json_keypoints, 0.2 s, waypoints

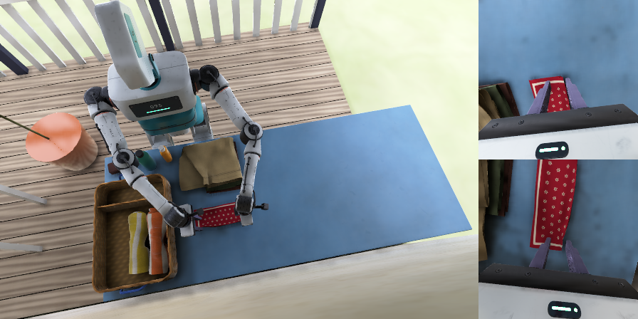R 605 51 32, 1 21 -98, 100 -4 0, 39. L 614 270 29, 0 0 -100, 100 -4 0, 39. Base. Camera 830 230 1296, -37 6 -93, 22 98 -3
{"right": {"points": [603.8, 26.1, 149.3, 575.2, 52.0, 31.9, 634.0, 49.5, 31.8]}, "left": {"points": [613.7, 269.8, 149.3, 643.1, 268.3, 29.3, 584.2, 270.9, 29.4]}, "base": [0.0, 0.0, 0.000]}

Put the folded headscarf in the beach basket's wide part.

{"right": {"points": [602.4, 26.2, 155.8, 574.5, 52.1, 38.3, 633.3, 49.2, 38.4]}, "left": {"points": [612.5, 269.8, 155.9, 642.6, 268.9, 36.0, 583.8, 270.7, 35.7]}}
